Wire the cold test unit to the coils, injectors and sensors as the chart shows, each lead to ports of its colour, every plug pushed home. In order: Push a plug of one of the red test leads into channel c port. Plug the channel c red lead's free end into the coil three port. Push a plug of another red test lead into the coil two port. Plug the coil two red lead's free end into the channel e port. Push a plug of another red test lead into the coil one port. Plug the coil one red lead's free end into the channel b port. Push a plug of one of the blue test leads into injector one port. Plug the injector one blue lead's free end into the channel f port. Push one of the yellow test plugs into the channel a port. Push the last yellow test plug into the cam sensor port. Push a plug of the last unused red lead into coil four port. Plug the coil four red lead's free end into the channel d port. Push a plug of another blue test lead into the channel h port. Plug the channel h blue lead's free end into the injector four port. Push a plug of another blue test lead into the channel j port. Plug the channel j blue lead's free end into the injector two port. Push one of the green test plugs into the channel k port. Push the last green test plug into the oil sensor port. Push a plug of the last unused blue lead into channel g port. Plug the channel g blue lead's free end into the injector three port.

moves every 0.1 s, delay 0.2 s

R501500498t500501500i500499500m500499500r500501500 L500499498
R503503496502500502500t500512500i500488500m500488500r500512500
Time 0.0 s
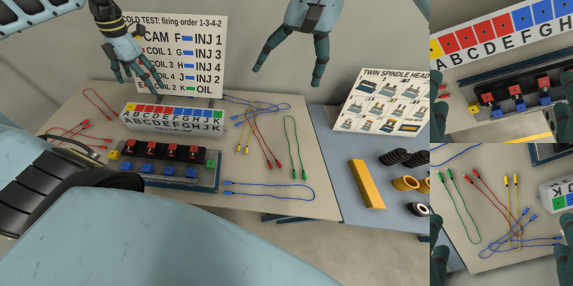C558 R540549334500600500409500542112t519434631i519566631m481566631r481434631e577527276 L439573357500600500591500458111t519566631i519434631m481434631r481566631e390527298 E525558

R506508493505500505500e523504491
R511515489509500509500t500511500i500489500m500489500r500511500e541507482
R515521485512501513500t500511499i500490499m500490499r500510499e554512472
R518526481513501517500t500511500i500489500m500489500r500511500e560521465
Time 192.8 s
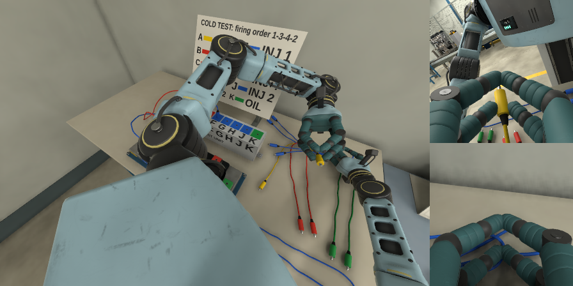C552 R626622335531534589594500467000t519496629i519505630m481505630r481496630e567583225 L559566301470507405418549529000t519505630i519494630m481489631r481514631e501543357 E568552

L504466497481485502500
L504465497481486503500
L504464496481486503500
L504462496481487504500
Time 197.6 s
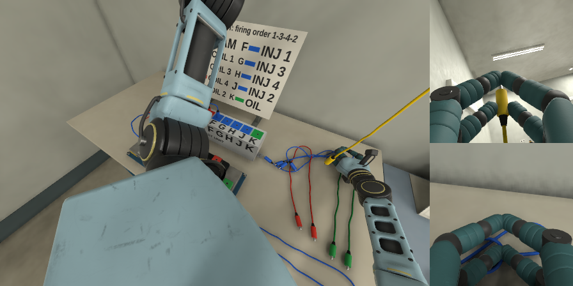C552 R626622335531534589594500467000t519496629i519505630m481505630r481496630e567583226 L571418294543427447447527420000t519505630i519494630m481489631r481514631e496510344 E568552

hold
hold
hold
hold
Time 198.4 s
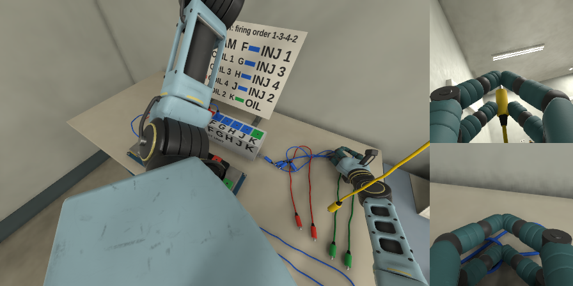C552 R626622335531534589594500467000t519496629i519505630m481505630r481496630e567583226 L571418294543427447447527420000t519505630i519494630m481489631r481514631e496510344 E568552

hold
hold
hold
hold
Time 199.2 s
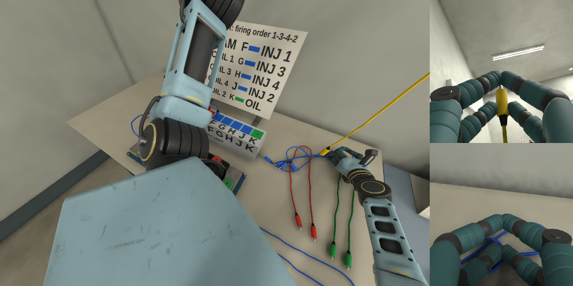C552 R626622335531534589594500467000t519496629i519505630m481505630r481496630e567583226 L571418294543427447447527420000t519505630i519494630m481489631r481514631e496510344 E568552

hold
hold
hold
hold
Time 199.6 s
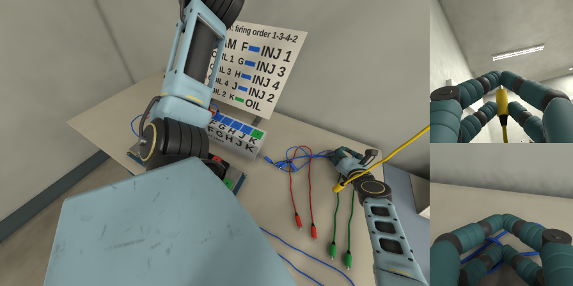C552 R626622335531534589594500467000t519496629i519505630m481505630r481496630e567583226 L571418294543427447447527420000t519505630i519494630m481489631r481514631e496510344 E568552

hold
hold
hold
hold
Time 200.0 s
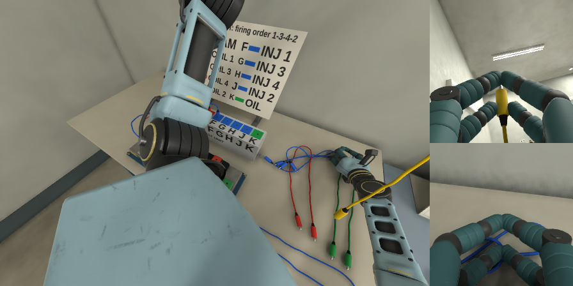C552 R626622335531534589594500467000t519496629i519505630m481505630r481496630e567583226 L571418294543427447447527420000t519505630i519494630m481489631r481514631e496510344 E568552

hold
hold
hold
hold
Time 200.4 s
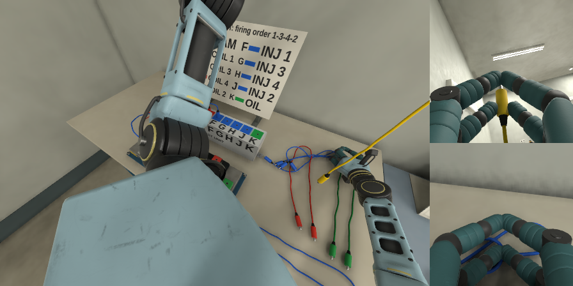C552 R626622335531534589594500467000t519496629i519505630m481505630r481496630e567583226 L571418294543427447447527420000t519505630i519494630m481489631r481514631e496510344 E568552

hold
hold
hold
hold
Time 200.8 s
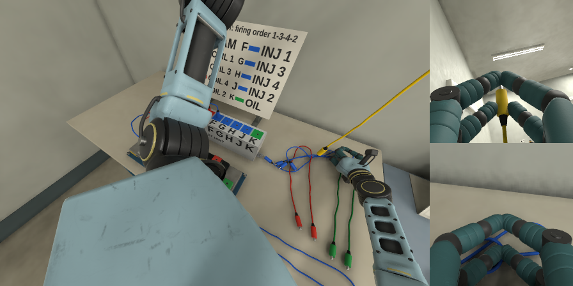C552 R626622335531534589594500467000t519496629i519505630m481505630r481496630e567583226 L571418294543427447447527420000t519505630i519494630m481489631r481514631e496510344 E568552

hold
hold
hold
hold
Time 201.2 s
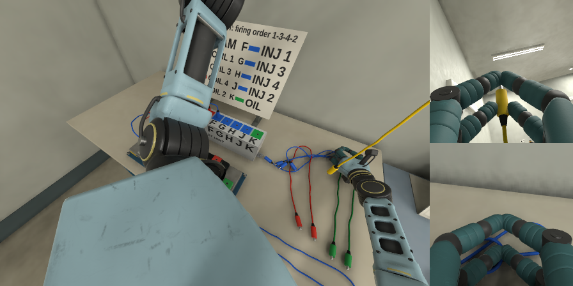C552 R626622335531534589594500467000t519496629i519505630m481505630r481496630e567583226 L571418294543427447447527420000t519505630i519494630m481489631r481514631e496510344 E568552

hold
hold
hold
hold
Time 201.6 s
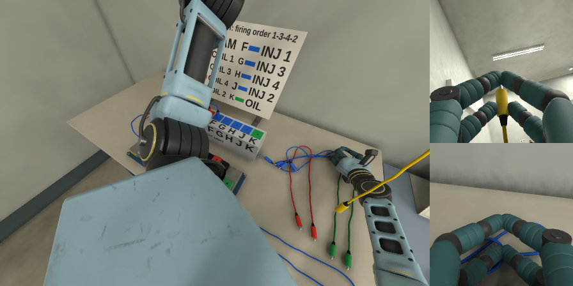C552 R626622335531534589594500467000t519496629i519505630m481505630r481496630e567583226 L571418294543427447447527420000t519505630i519494630m481489631r481514631e496510344 E568552

hold
hold
hold
hold
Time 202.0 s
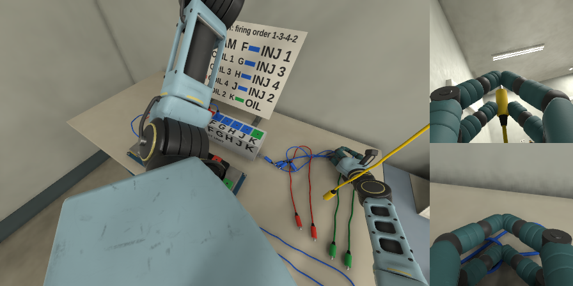C552 R626622335531534589594500467000t519496629i519505630m481505630r481496630e567583226 L571418294543427447447527420000t519505630i519494630m481489631r481514631e496510344 E568552

hold
hold
hold
hold
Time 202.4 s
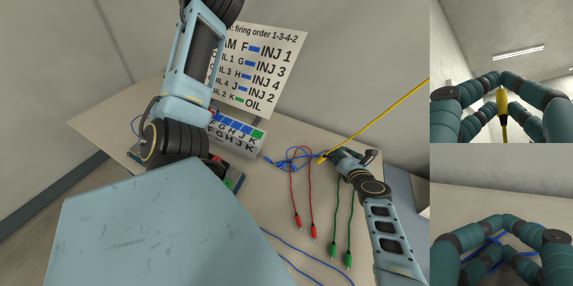C552 R626622335531534589594500467000t519496629i519505630m481505630r481496630e567583226 L571418294543427447447527420000t519505630i519494630m481489631r481514631e496510344 E568552

hold
hold
hold
hold
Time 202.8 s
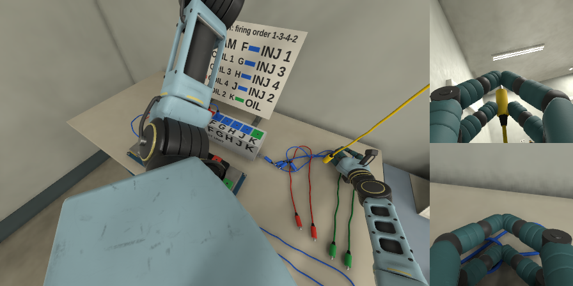C552 R626622335531534589594500467000t519496629i519505630m481505630r481496630e567583226 L571418294543427447447527420000t519505630i519494630m481489631r481514631e496510344 E568552

hold
R500488495500500499500
R500477491500500497500e524500472
R499464483500499493500e532503457
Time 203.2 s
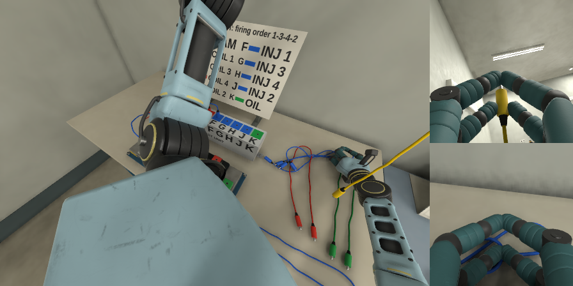C552 R627621335531534589594500467000t519496629i519505630m481505630r481495630e568583225 L571418294543427447447527420000t519505630i519494630m481489631r481514631e496510344 E568552

R496456473500497490500e529508449
R497451462501497485500e523514443
R499447454501498480500
R501447450501498478500
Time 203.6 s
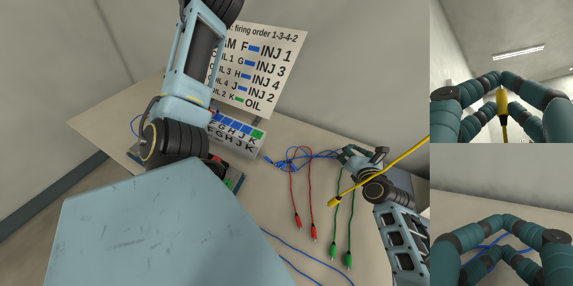C552 R627610330533532589594492468000t519496629i519505630m481505630r481495630e577585209 L571418294543427447447527420000t519505630i519494630m481489631r481514631e496510344 E568552

R501448449500498477500
R502449449500498476500
R502449449500499476500
R502449449499499476500
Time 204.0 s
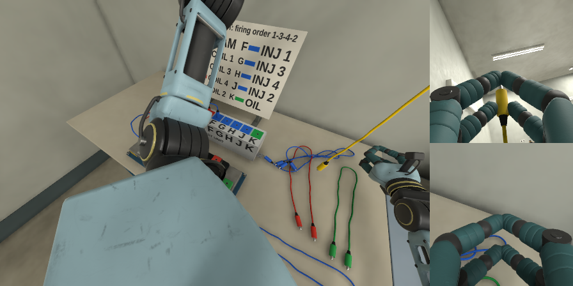C552 R627593314538524589590469470000t519496629i519505630m481505630r481495630e581588190 L571418294543427447447527420000t519505630i519494630m481489631r481514631e496510344 E568552

R502449449499500476500e508483451
R503449449499500476500
R503450449498501476500
R503450449498501476500
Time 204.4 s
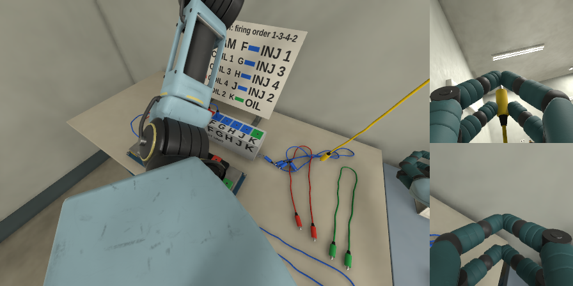C552 R628576297543514589578445471000t519496629i519506630m481505630r481495630e583584174 L571418294543427447447527420000t519505630i519494630m481489631r481514631e496510344 E568552

R503450449498502476500
R503449449498503476500
R504449450497504476500
R504450451497504477500
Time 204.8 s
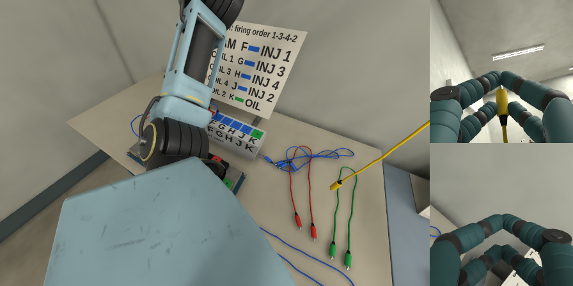C552 R630560280547504588560425471000t519496629i519506630m481505630r481495630e582577159 L571418294543427447447527420000t519505630i519494630m481489631r481514631e496510345 E568552

R504453453497504478500
R503459459497504481500
R502467467498503484500
R501479479499502490500
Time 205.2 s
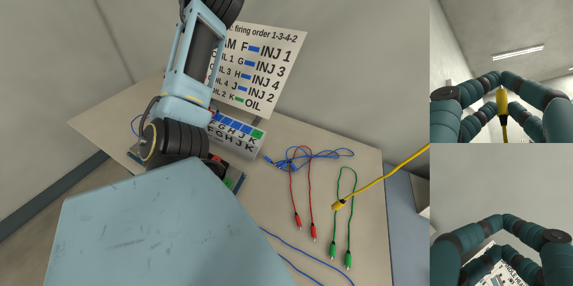C552 R631542262551494586535411472000t519496629i519506630m481505630r481495630e579568146 L571418294543427447447527420000t519505630i519494630m481489631r481514631e496510345 E568552

hold
hold
R499498499500500499500
hold
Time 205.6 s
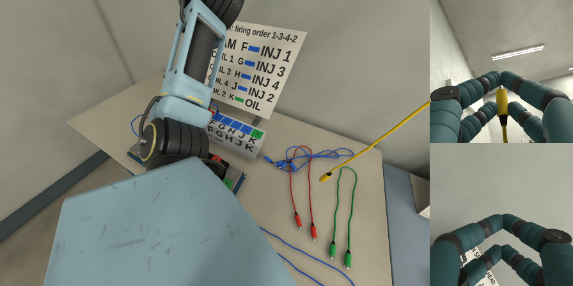C552 R632537257552490585527408473000t519496629i519506630m481505630r481495630e577565142 L571418294543427447447527420000t519505630i519494630m481489631r481514631e496510345 E568552

hold
hold
hold
R499497500e501495501 L499497499
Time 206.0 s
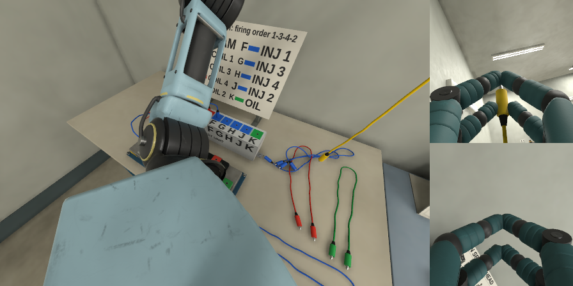C552 R632537257552490585526407473000t519496629i519506630m481505630r481495630e577565142 L571418294543427447447527420000t519505630i519494630m481489631r481514631e496510345 E568552

R499491500e501488500 L499491499e500490499
R499481499e501480500 L498482499e500481499
R499472499e501473500 L498473499e500474498
R498467499e501470501 L498468500e501469497
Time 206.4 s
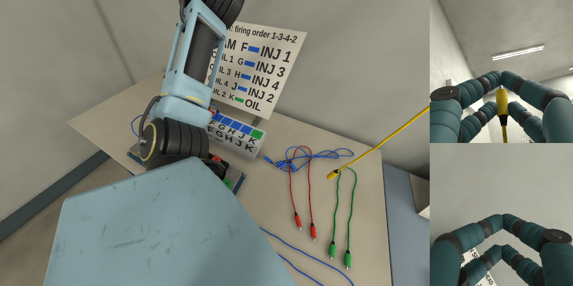C552 R632537257552490585526407473000t519496629i519506630m481505630r481495630e577563142 L571417294543427447447527420000t519505630i519494630m481489631r481514631e496509344 E568552

R499467500e501469501 L498467500e501469497
R499470500e501471501 L499469500e501470498
R499472500e501472501 L498472499e501472499
R499476500e500475500 L498476499e501475501
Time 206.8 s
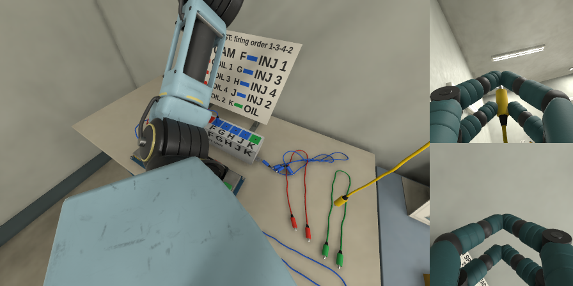C552 R632535257552490585526407473000t519496629i519506630m481505630r481495630e577562142 L571416294543427447447527420000t519505630i519494630m481489631r481514631e496508343 E568552

R498482499e499480500 L498482499e501482504
Le502490504
hold
R499499500
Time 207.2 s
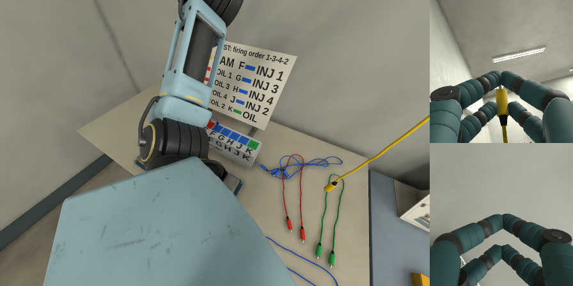C552 R632536257552490585526407473000t519496629i519506630m481505630r481495630e577563142 L571417294543427447447527420000t519505630i519494630m481489631r481514631e496509344 E568552

hold
hold
hold
hold
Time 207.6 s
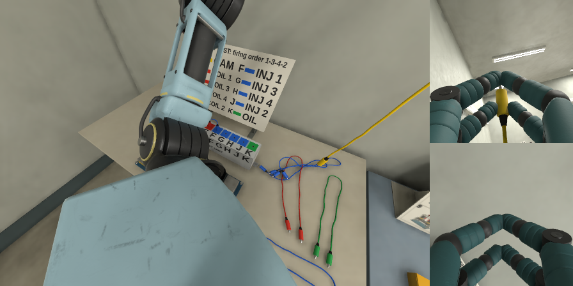C552 R632537257552490585526407473000t519496629i519506630m481505630r481495630e577564142 L571418294543427447447527420000t519505630i519494630m481489631r481514631e496510345 E568552

B498503504
B494510513
B489519527
B483528540
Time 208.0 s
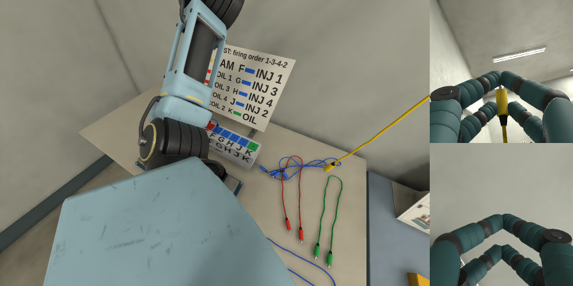C552 R632537257552490585527408472000t519496629i519506630m481505630r481495630e576564143 L571418293543427447447527420000t519505630i519494630m481489631r481514631e495510346 E568552

B477536551
B473543561
B470548568
B467551573
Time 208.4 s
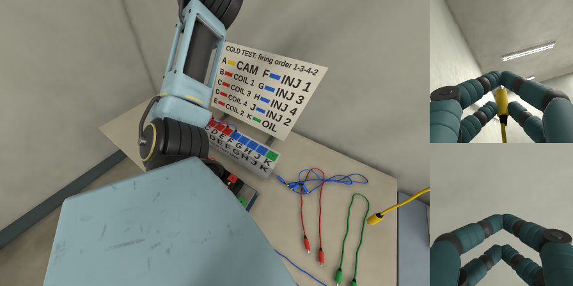C552 R631537257552490585526407473000t519496629i519506630m481505630r481495630e576564142 L571418294543427447447527420000t519505630i519494630m481489631r481514631e494510345 E568552

B466552575
B466552575
B467550572
B470546567
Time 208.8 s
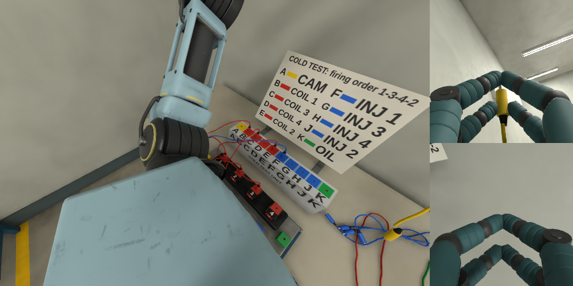C552 R631537257552490585526407473000t519496629i519506630m481505630r481495630e576564146 L571418294543427447447527420000t519505630i519494630m481489631r481514631e490510347 E568552

B474541559
B479534548
L503500494 B484526536
B490517524
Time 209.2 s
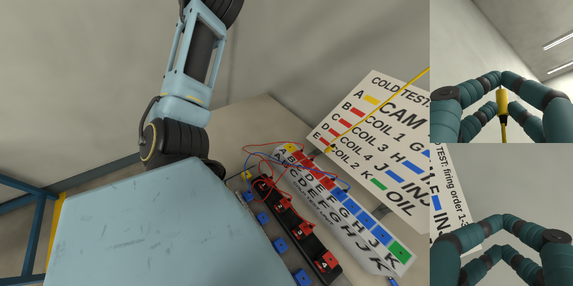C552 R632537257552490585526407473000t519496629i519506630m481505630r481495630e578564140 L571418294543427447447527420000t519505630i519494630m481489631r481514631e497510343 E568552

B495508511
hold
hold
hold
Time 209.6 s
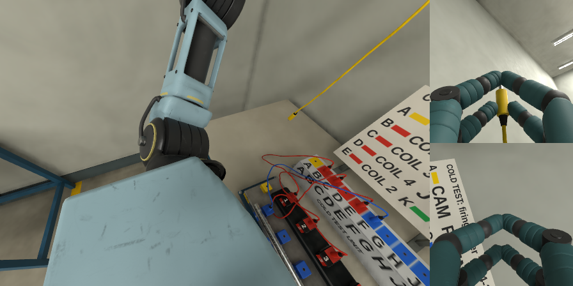C552 R632537257552490585526407473000t519496629i519506630m481505630r481495630e578564140 L572418294543427447447527420000t519505630i519494630m481489631r481514631e497510343 E568552

hold
hold
hold
L499500499
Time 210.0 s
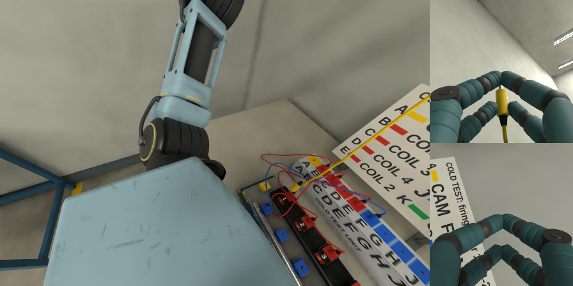C552 R632537257552490585526407473000t519496629i519506630m481505630r481495630e577564142 L571418294543427447447527420000t519505630i519494630m481489631r481514631e496510345 E568552

R500500499
E487500
E462500
E429500
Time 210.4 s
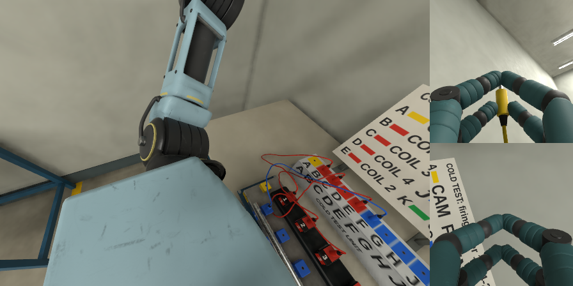C552 R632537258551490585527407473000t519496629i519506630m481505630r481495630e578564143 L571418294544427447448527419000t519505630i519494630m481489631r481514631e495510345 E568552

E398500
E372500
E356500
E351500
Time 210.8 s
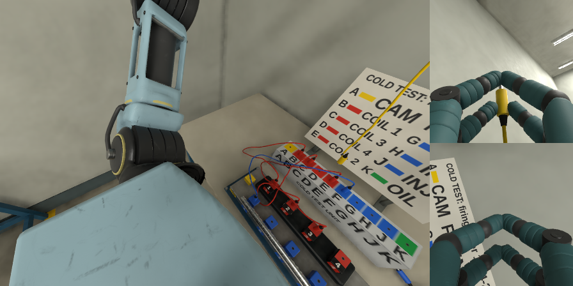C552 R619537298523490597533407482000t519496629i519506630m481505630r481495630e602564171 L550418314557427463475527407000t519505630i519494630m481489631r481514631e463510339 E550552

E358500
E376500
E403500
E438500
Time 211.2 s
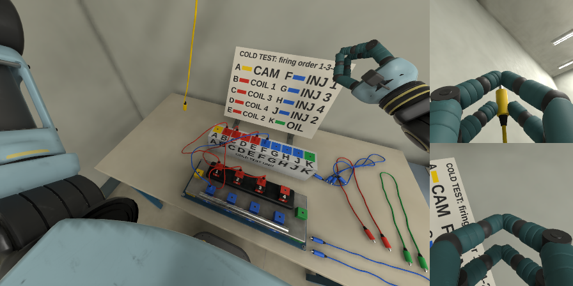C552 R559537357462490592538407505000t519496629i519506630m481505630r481495630e620564245 L494418330568427504534527410000t519505630i519494630m481489631r481514631e409510298 E514552

hold
hold
hold
hold
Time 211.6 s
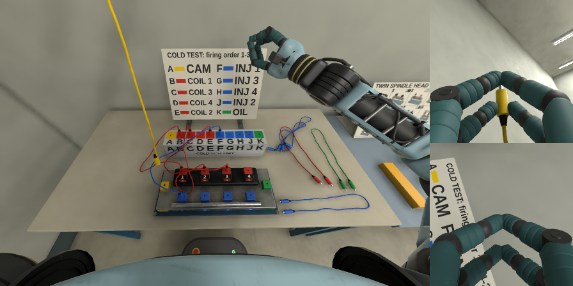C552 R524537369438490578535407515000t519496629i519506630m481505630r481495630e613564278 L469418325565427522557527423000t519505630i519494630m481489631r481514631e395510272 E498552

hold
hold
hold
hold
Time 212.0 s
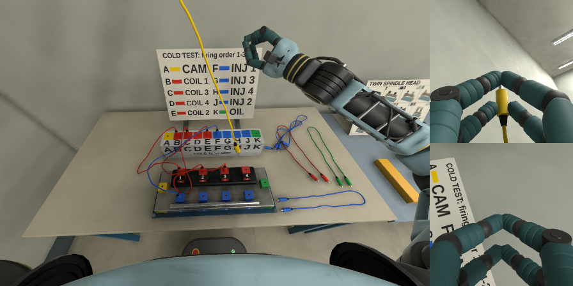C552 R523537369438490578535407516000t519496629i519506630m481505630r481495630e613564279 L468418325565427523558527423000t519505630i519494630m481489631r481514631e395510271 E498552

hold
hold
hold
hold
